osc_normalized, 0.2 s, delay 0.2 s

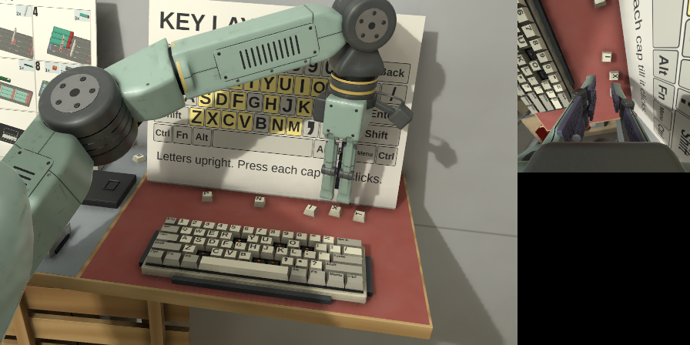R 571 -483 68, -1 0 -100, 90 -44 -1, 24. Camera -89 -306 474, 86 -7 -50, -6 -100 4

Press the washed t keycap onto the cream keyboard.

[0.000, -0.002, 0.000, -0.001, -0.005, 0.003, 0.60]
